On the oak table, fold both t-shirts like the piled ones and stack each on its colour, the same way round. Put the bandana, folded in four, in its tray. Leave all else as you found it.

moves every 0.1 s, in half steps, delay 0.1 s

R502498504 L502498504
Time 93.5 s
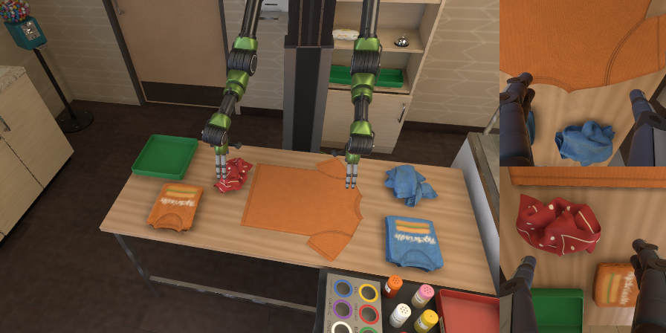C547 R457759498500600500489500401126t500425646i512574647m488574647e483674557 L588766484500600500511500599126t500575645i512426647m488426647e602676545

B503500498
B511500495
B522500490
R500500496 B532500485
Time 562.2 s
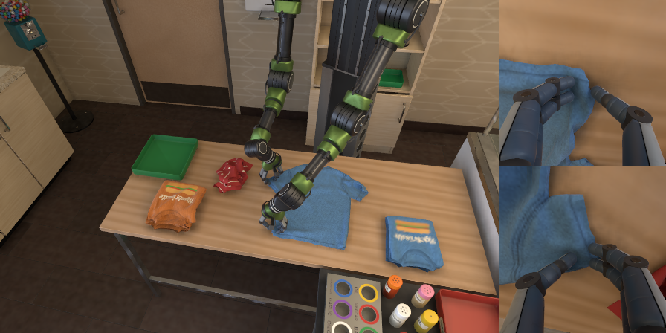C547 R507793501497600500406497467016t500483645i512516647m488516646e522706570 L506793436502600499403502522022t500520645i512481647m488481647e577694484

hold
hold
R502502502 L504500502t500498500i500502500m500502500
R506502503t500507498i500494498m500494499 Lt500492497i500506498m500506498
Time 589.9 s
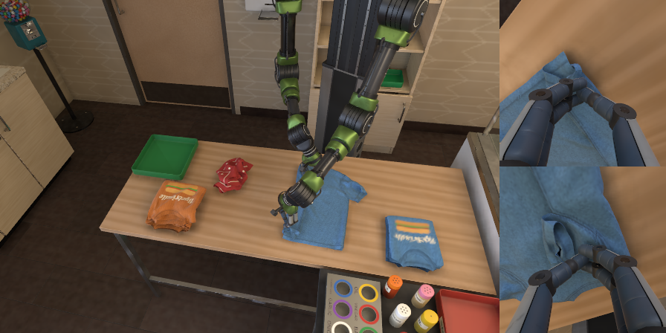C547 R551789499500600500418500557000t500499643i512503645m488502645e532709592 L520788439497599490445507583000t500501643i512497646m488497646e585699489

R504512498t500514492i500489494m500488494 L500512500t500497498i500503498m500503498
R508506497t500524484i500480489m500479488 L502504496498502500500t500486491i500512493m500513493
R515500493t500525483i500479488m500478487 L505500490t500477483i500520488m500521488
R521498488 L511500485t500477483i500521488m500521488
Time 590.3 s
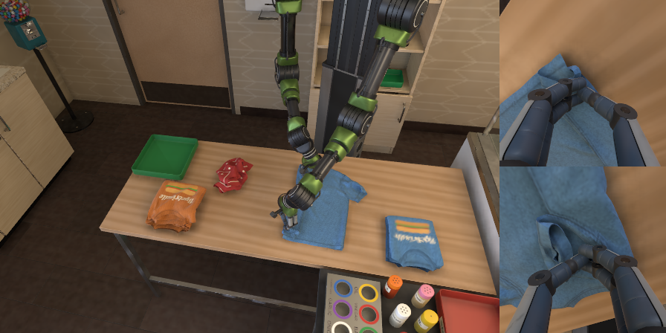C547 R551792499500600500418500557000t500500642i512502644m488501645e532709591 L520791438497599490447507584000t500500642i512497645m488497645e583697487

R526498482t500522485m500481488 L512498479498500500500t500479485i500519489
R532500479i500482490 L516498475496500500500t500479486i500519490
R536500477 L515498471
R538498477 L517498468496500500500
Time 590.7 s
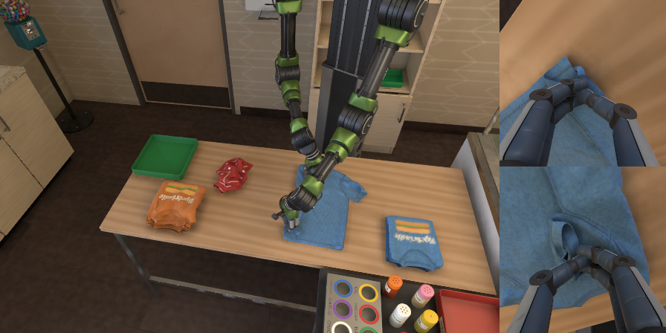C547 R556792496500600500418500557000t500502641i512500644m488499644e532709587 L521791434497599489447508584000t500498641i512499644m488500644e584697485

R538498477 L517498468
R536498477 L517498468496500500500
R534498477 L515498469
R534500479 L515498469496498500500
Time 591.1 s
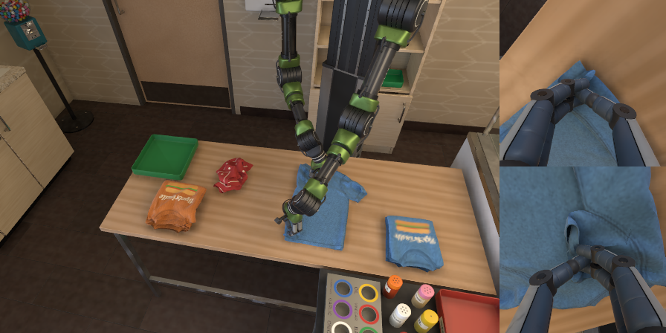C547 R561792492500600500418500557000t500502641i512500644m488499644e533709584 L524791430497599487447509584000t500498641i512500644m488500644e583695482

R534498477 L513498465496498502500
R536498477 L515498465496496502500
R534496477 L515498465496496502500
R534496479 L517498466496494500500
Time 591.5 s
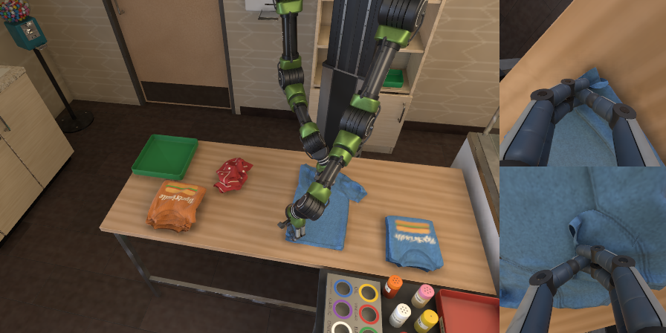C547 R567792488500600500418500557000t500502641i512500644m488499644e535708577 L526791423496599485446510583000t500498641i512500644m488500644e583693478

R532496481 L519496470496494500500
R531496485 L522496478496494500500
R527494490 L525494486498492502500
R526490494t500520486i500483490 L527492492500488502500
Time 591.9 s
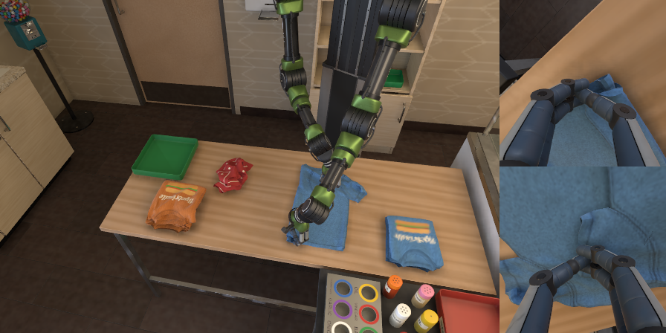C547 R571791485500600500418500557000t500502641i512500644m488499644e537707574 L529791419496599484444512582000t500498641i512500644m488500644e584692476

R524486496t500513492i500489494m500489494 L532486495502484502500t500486491i500511493m500512493
R524482498500502500500t500499500i500500499m500501499 L534480495502482502500t500501500i500500499m500500499
R522476500t500487504i500510502m500511502 L536476499504478504500t500513504i500490502m500490502
R520472500i500508502m500509502 L538472499504474504500t500512504i500492502m500492502
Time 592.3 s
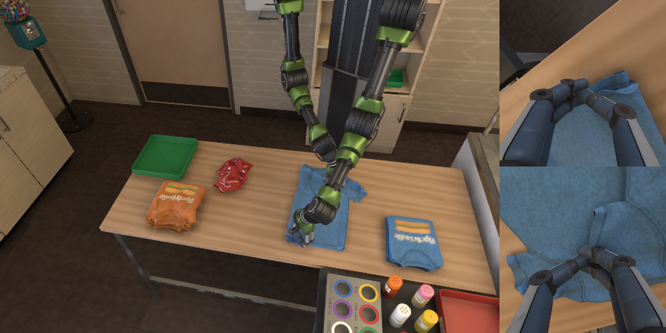C547 R575790484500600500418500557000t500501641i512502644m488500644e538707573 L533790417496599484438510577000t500499641i512498644m488498645e588695479

R518468502t500486504i500510502m500512502 L540468502506470503500t500514504i500490502m500490502
R516468503 L540464502506470503500
R510474503 L530472503504476502500
R506484503500502500500
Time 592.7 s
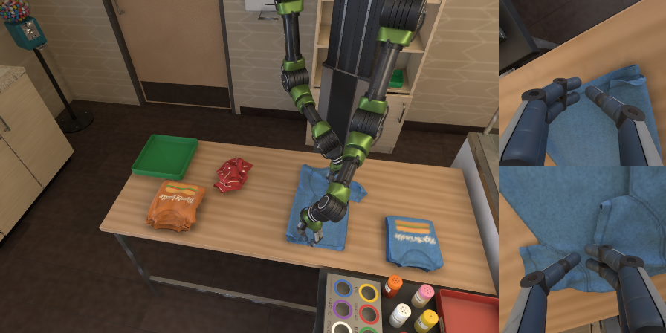C547 R579785483500600500419500558009t500487645i512512646m488513646e538707573 L540785417496599487425506566009t500514645i512488646m488488647e595700485

Li500499500
hold
L500496502500500500500
hold
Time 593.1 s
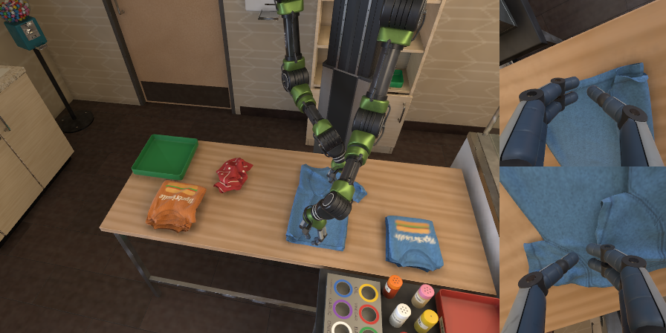C547 R579783484500600500419500559011t500486645i512513647m488514646e538707573 L542783417497599487422506563011t500515645i512487646m488487647e596701486

hold
R504486504t500497500i500503500m500502500 L515484507502488502500t500503500i500497500m500497500
R507476505 L527474508504478502500
R507476505 L527474508506478501500t500502500i500498500
L519484506
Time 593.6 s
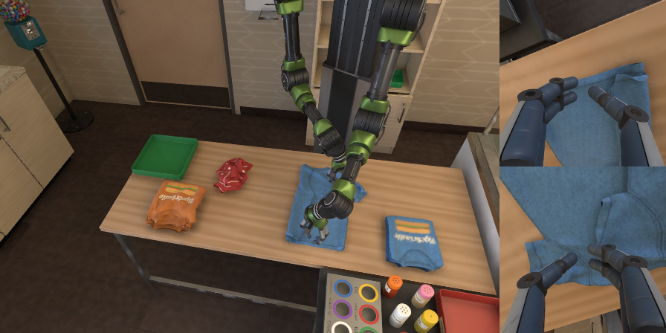C547 R580782484500600500419500559014t500484645i512515647m488515646e538707574 L543782417497599488420505559015t500517646i512485646m488485647e597702487

hold
hold
R500498502
hold
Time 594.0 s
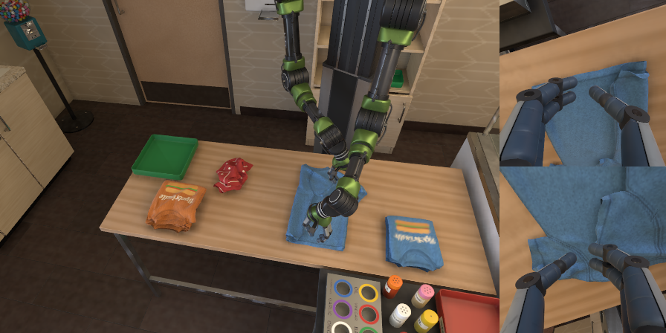C547 R580780484500600500419500559016t500483645i512516647m488516647e538707574 L546780418497599490416503554016t500517646i512484646m488484647e599702489

B499501499
B495508494
B487520484
B479533474
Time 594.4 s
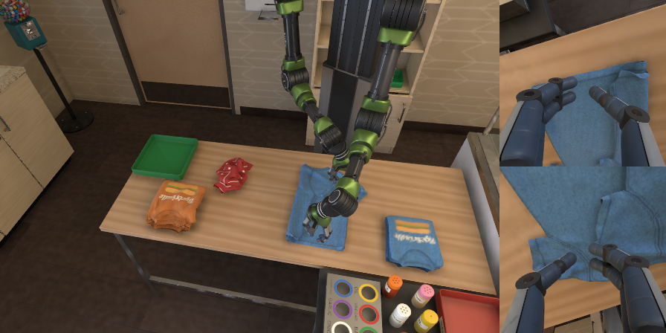C547 R581780484500600500420500560016t500483645i512516647m488516647e543707575 L545780418498599490417504555016t500517646i512484646m488484647e602703488

B474541468
B473543467
B476539470
B482528478
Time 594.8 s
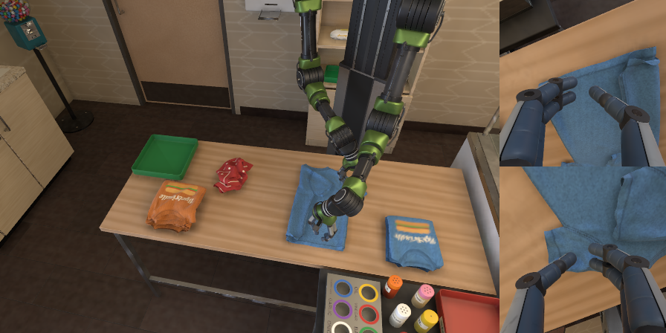C547 R592780482500600500425500566016t500483645i512516647m488516647e559707575 L552780419496599490422503562016t500517646i512484646m488484647e611703485

B492513489
hold
hold
hold
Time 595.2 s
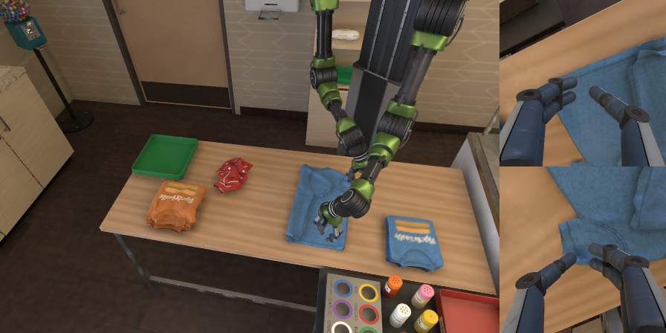C547 R598780480499600500428499569016t500483645i512516647m488516647e567707575 L554780418496599491424503565016t500517646i512484646m488484647e616702482

hold
hold
hold
hold
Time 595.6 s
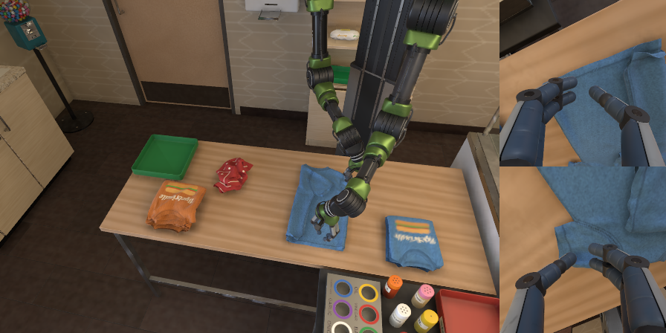C547 R596780480500600500428500569016t500483645i512516647m488516647e567707575 L553780419496599491424503565016t500517646i512484646m488484647e616703482

hold
hold
hold
hold
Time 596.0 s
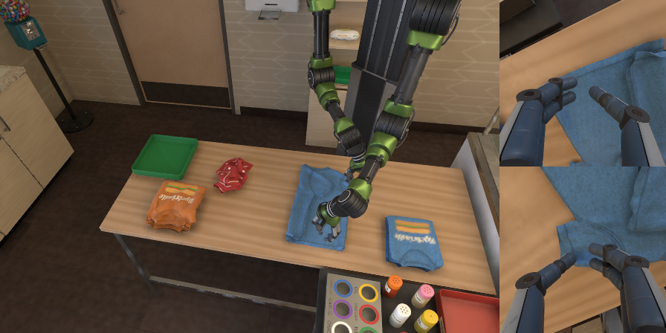C547 R597780480500600500428500569016t500483645i512516647m488516647e567707575 L553780419496599491424503565016t500517646i512484646m488484647e616702482

hold
hold
R504500504 L508500499502494500500
R508500505500498500500 L516500499504486500500
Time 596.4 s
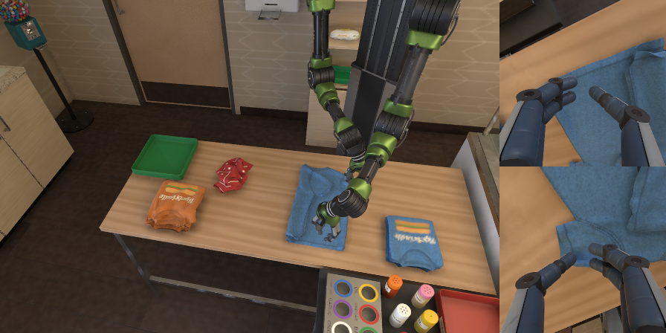C547 R597780480500600500428500569016t500483645i512516647m488516647e567707575 L554780419496599491424503565016t500517646i512484646m488484647e616703482

R513502507500496500500 L524502498504480500500
R517502507 L528502498504478500500
R517500507500496500500 L530502495504478500500
R517500507500496500500 L528502496504478500500
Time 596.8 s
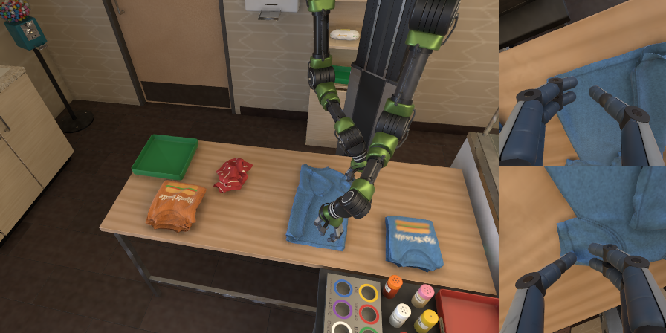C547 R598781480500600500427499568016t500483645i512516647m488516647e567707575 L557781418497600493419502559016t500517646i512484646m488484647e617703483

R517500507500496500500 L530504495506478499500
R517502507500496500500t500499500m500501500 L528504496506478499500
R517502507498496500500 L528502496506478499500
R517502507498494500500 L528502496504478500500
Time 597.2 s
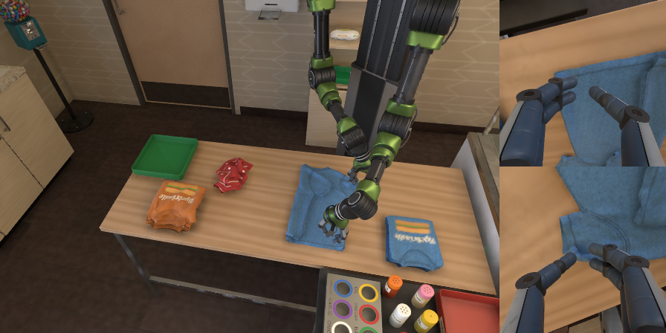C547 R601781481500600501425499566017t500482645i512516647m488516647e568707575 L562781417498600496412500547016t500517646i512484646m488484647e620704484

R517502507 L530502495504476500500
R517502507500496500500 L530502495504476498500
R517500507500496498500 L530502495504478498500
R515500507 L528504496504478498500
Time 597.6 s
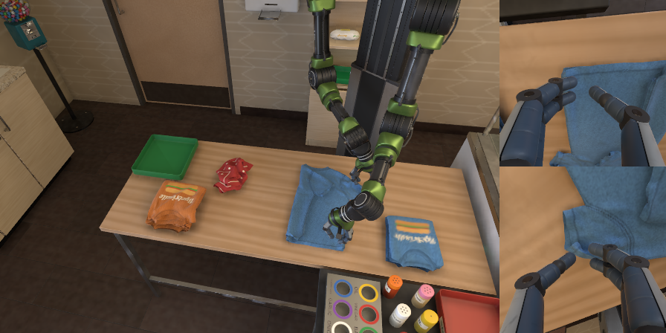C547 R604781481499600500424500564017t500482645i512516647m488517647e569707575 L566782416499600498407500537016t500517646i512484646m488484647e622704485

R510500505 L520502498
R506500503500498500500
hold
L502498502500498500500
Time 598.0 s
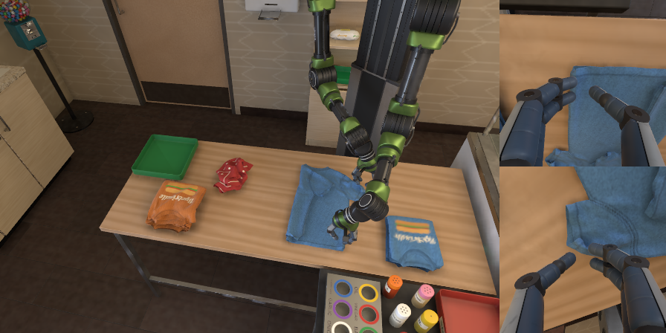C547 R606781482500600500423500563017t500482645i512516647m488517647e569707574 L569783415500600500404500528016t500517646i512484646m488484647e623705486

L500498502
hold
R500502502 L500500502
R502510502500496502500 L500508502500502498500
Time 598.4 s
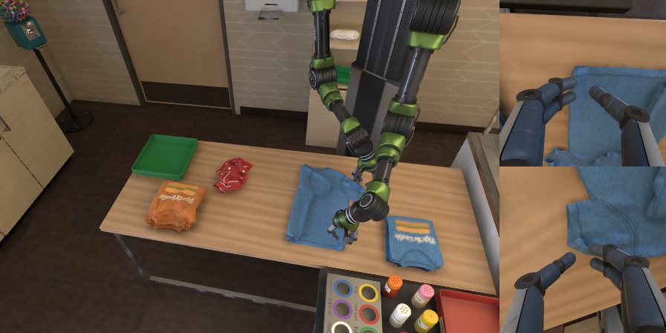C547 R606782482500600500422500563017t500482645i512516647m488517647e569707574 L569783415500600500404500527016t500517646i512484646m488484647e623705486

R504522502500492502500 L502518502
R504528502500488502500 L502524502500502496500
R504530502502488502500 L504526502
R504528500502488502500 L504526502500502498500
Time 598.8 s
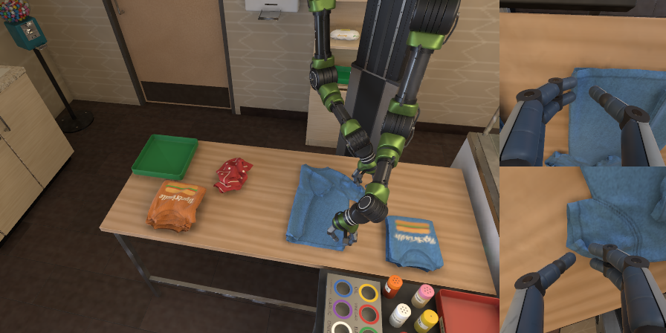C547 R606785482499600500420499560017t500482645i512516647m488517647e569707573 L569785415501600500404501528016t500517646i512484646m488484647e622705485

R504528502502490502500 L502526502498502498500
R504526502500492502500 L502522502
R502522502 L500520502
R500520502 L500516500
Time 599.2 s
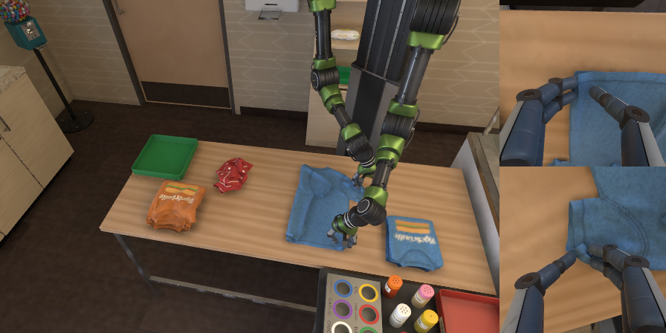C547 R607789481498600502417497555017t500482645i512516647m488517647e570706570 L570790415502600499404502529016t500517646i512484646m488484647e622704483

R500518502 L500516502
R500516502 L500514502
R500512502 L500512504
hold
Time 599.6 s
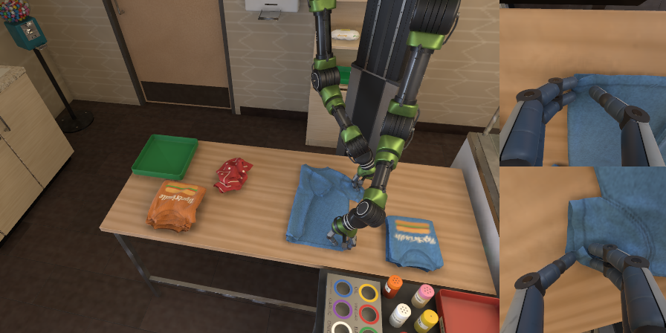C547 R607792481498600501416497555017t500482645i512516647m488517647e571705568 L570792415502600499404502529016t500517646i512484646m488484647e621703482

hold
hold
R498500504 L498502504m500501500
R496500504t500508497i500494498m500494498 L496502504t500493497i500505498m500506498
R495500507t500519491i500485494m500485494 L492500505t500482492i500514495m500514494
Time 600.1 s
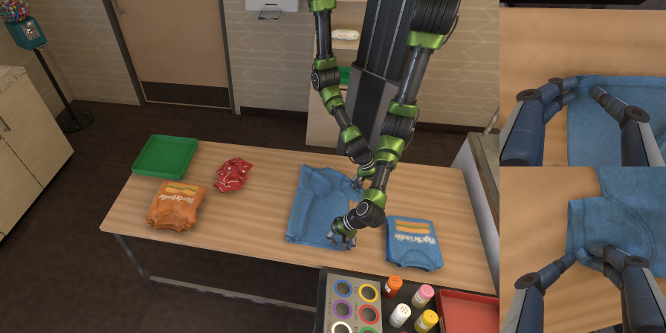C547 R607793482498600501416497555017t500482645i512516646m488516646e571705568 L570793415502600499404502529015t500516645i512484646m488484647e621703482

R495500507t500528485i500478490m500478490 L492500505t500474486i500521491m500521490
R493500507t500523487i500480491m500481491 L490498505t500477486i500520490m500520490
R493500507m500484493 L490496505m500517492
R493500509 L490496505t500481489
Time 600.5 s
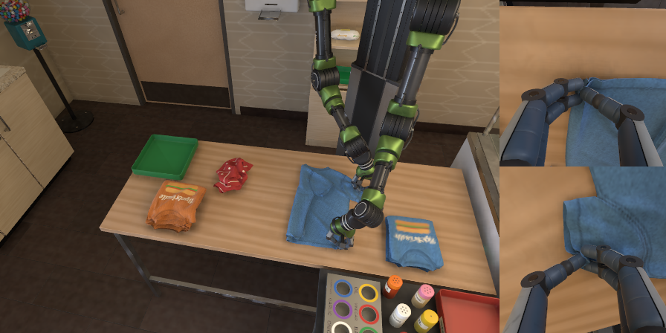C547 R605793482498600501416497555000t500495640i512506643m488507643e570705569 L568793415502600499404502529000t500505640i512492643m488494643e620703482

Ri500484492m500483492 L492496505i500517492
R497500506t500519489 L494498503
Li500518492
Ri500483492 L498498502
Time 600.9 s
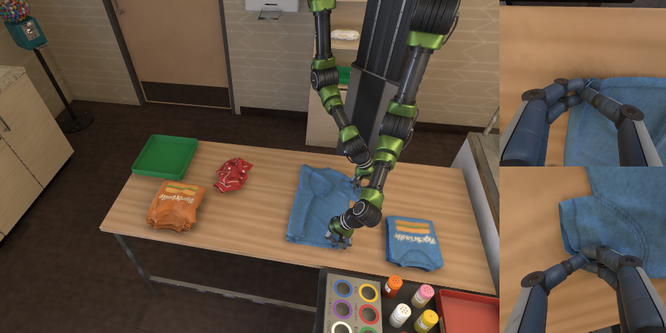C547 R605793483498600501416497555000t500495640i512506643m488507643e570706570 L567793415502600499404502529000t500505640i512492644m488494643e620703482

Li500518491
R500498502m500483492
Lt500480488m500517492
Ri500483491m500482491
hold
Li500518491
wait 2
R498490504 L500494502500500502500
R498482504498498498500 L500488502
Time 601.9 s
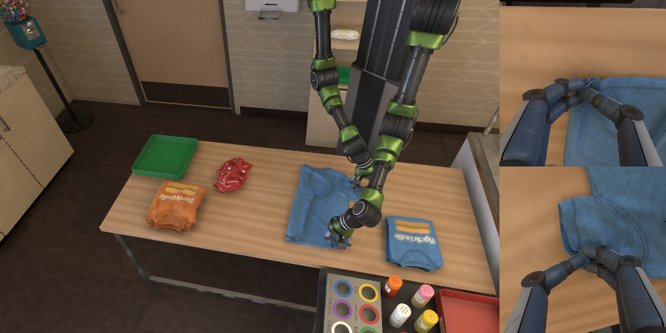C547 R605793483498600501416497555000t500495640i512506644m488507644e570706570 L567793415502600499404502529000t500505641i512493644m488495644e620703481

R496474504498498496500 L500484502500500504500
R497470506 L498482504
R495468507497498494500 L498482504
R493468509497496494500 L496482504
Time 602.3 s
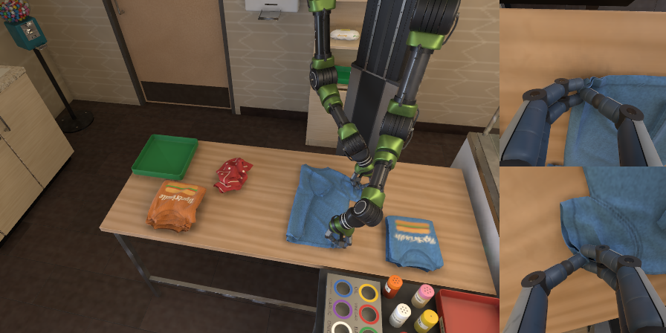C547 R604789483499600500416499554000t500495640i512506644m488507644e569706572 L567791415500600499404501529000t500505641i512493644m488495644e620703482

R491468509497496492500 L494484505
R487464509497494492500 L492482505500500498500
R481464512499492492500 L490482505500500496500
R475462514497490490500 L489482507499500492500
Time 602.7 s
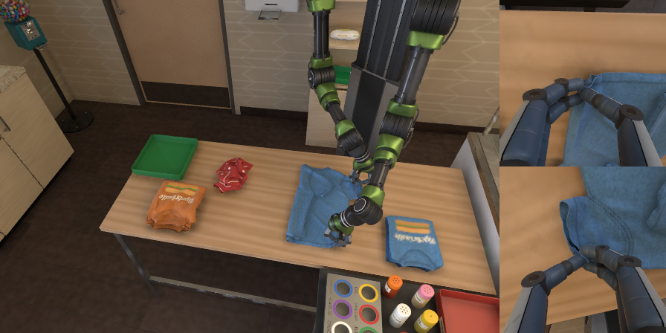C547 R603784484503600499415503552000t500495640i512506644m488507644e568707575 L566789416501600499404501529000t500505641i512493644m488495644e621704483

R471464515497490490500 L489484507499500490500
R467468517497488488500 L487486507497500490500
R465472515497486488500 L487488507497500490500
R463476517497486488500 L487490507497500490500
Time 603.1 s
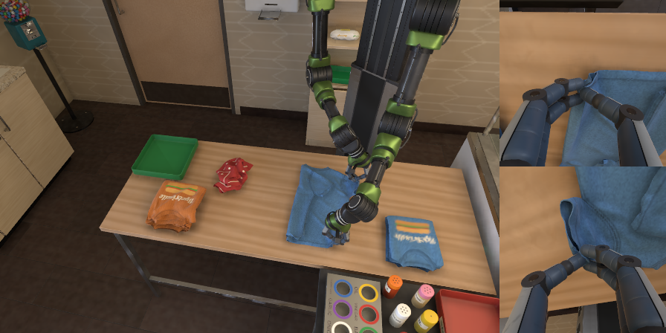C547 R598778486510599498412510546000t500495640i512506644m488507644e565708580 L564786417506600499404506529000t500505641i512493644m488495644e619704484

R461478517495486488500 L484490505497500488500
R459480518495486488500 L484492505497500488500
R455482518495484486500 L484492505497500488500
R455486518495484486500 L485492507497500488500
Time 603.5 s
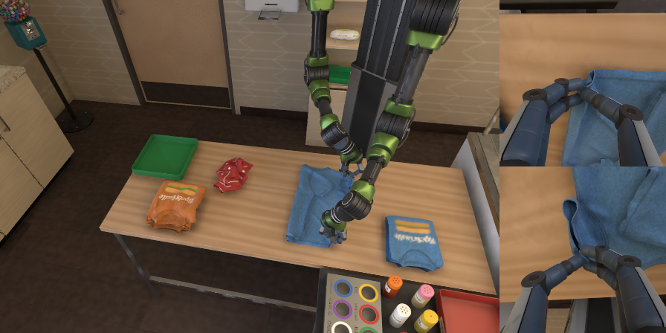C547 R591775489517598496409517538000t500495640i512505644m488506644e563709583 L562785417513599497405513529000t500505641i512493644m488495644e617703483

R455488516493484487500 L485494507497500486500
R455492516493484487500 L485496507497500486500
R455496516493484485500 L485498507497500486500
R455500516493484485500 L487498507497500486500
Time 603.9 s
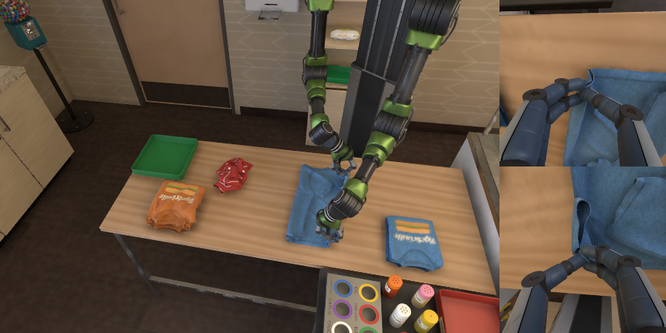C547 R584774491525597494408526529000t500495640i512505644m488506644e562709584 L560785418520598496406520529000t500505641i512493644m488495644e614702482

R455504516491484485500 L484500505497500486500
R455506516490484483500 L484502505497500486500
R457510516490484483500 L484504505497500486500
R457512516490484483500 L485504507497500486500
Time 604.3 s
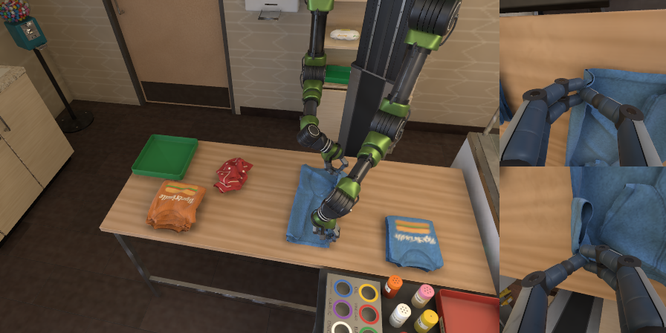C547 R578775493534594492409535520000t500495640i512505644m488506644e561709584 L557785418527596494408528528000t500505641i512493644m488495644e610701481

R459514514490486483500 L485504507497500486500
R461516513490486483500 L487506507497500486500
R465518513490486483500 L489506507497500486500
R467520511489486485500 L488506505495500486500
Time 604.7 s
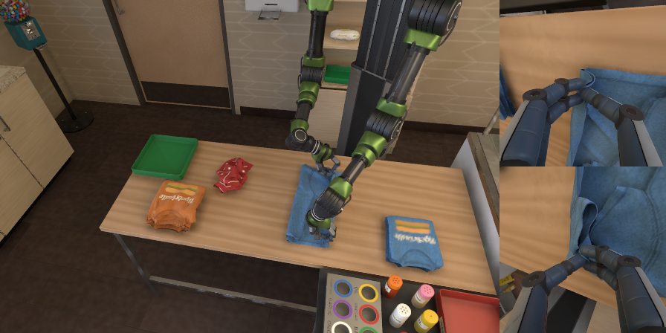C547 R571777495544589490411545510000t500495640i512505644m488506644e558708580 L555787419534594493411535528000t500505641i512493644m488495644e606699479

R471522511489488485500t500519489 L488508505495502486500
R473524508491488485500 L490508505497500488500
R475524508491490485500 L490508505497500488500
R477524508491490487500i500483491 L493510507497500488500
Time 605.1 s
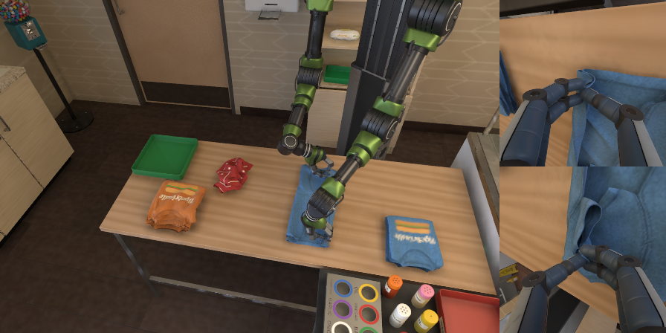C547 R568780496551585488414552503000t500496640i512505644m488507644e556707577 L554788420540591491413541527000t500505641i512493644m488495644e603697478

R479524508491492489500 L492510505497500490500
R483524508493492491500t500519488 L492510505497500490500
R485524507493494491500 L492508503497500490500
R488520505495496492500 L494508505497500492500
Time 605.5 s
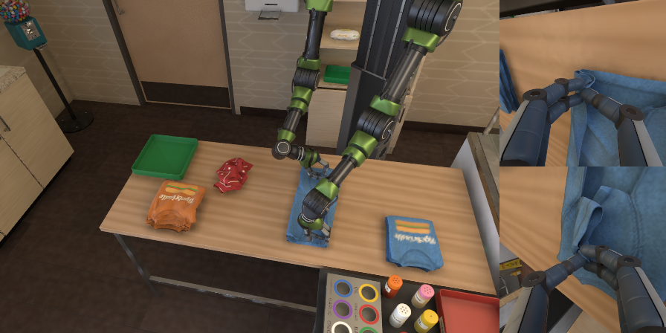C547 R564784497557581487418557496000t500496640i512505644m488507644e552706571 L552790420546588489416547526000t500505641i512493644m488495644e598694476

R492514505 L496506504499500494500
R496508502498498498500
hold
R500500502
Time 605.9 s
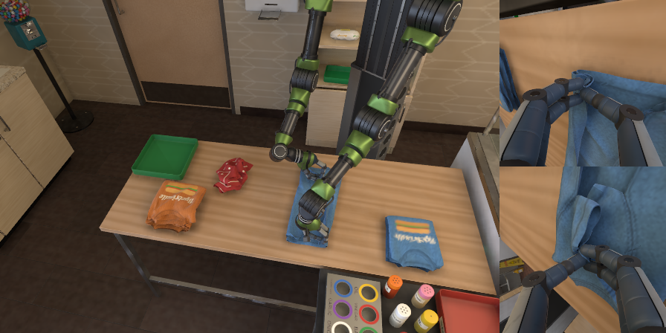C547 R563787498560579486420560494000t500496640i512505644m488507644e549704568 L552791420549587489417550526000t500505641i512493644m488495644e595691473

hold
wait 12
R494498505
R489498507500500502500
R485498509
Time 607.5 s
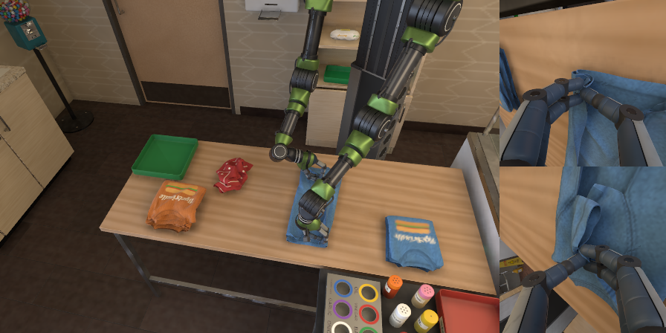C547 R562787498560579486420559494000t500496640i512505644m488507644e548704567 L552791420549587489417550526000t500505641i512493644m488495644e594691473

R483498512500500504500
R483498512
R483498512500500504500
R483498512502500504500
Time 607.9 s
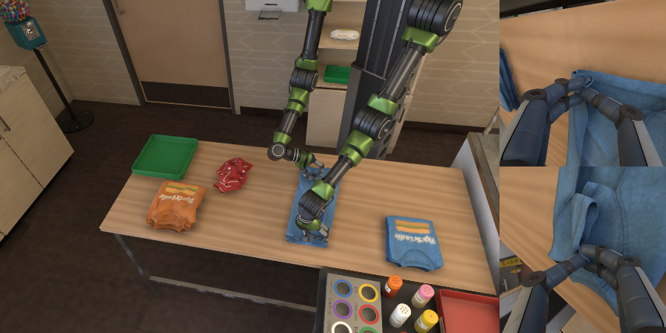C547 R560787499559580486419558494000t500496640i512505644m488507644e548704568 L552791420549587489417550526000t500505641i512493644m488495644e594691473

R483498514502500504500
R483498512500500504500
R483498512500500504500
R483498512500500504500
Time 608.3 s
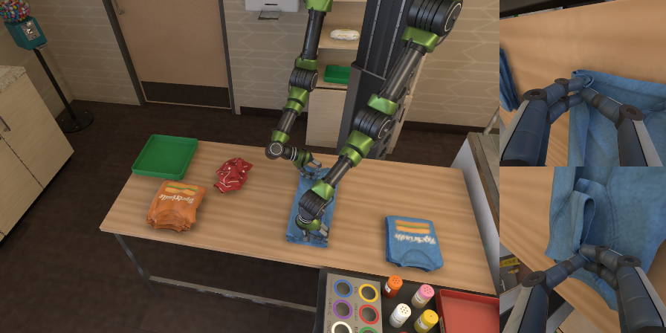C547 R557787500557581487418557494000t500496640i512505644m488507644e548705570 L552791420549587489417550526000t500505641i512493644m488495644e594691473

R483498512
R483498512500500504500
R483498512500500504500
hold
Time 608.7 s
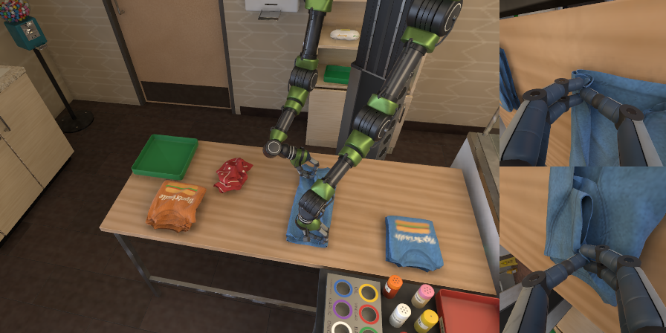C547 R554787502556582487417555494000t500496640i512505644m488507644e548705571 L552791420549587489417550526000t500505641i512493644m488495644e594691473

hold
R498498504
hold
R500498502
hold
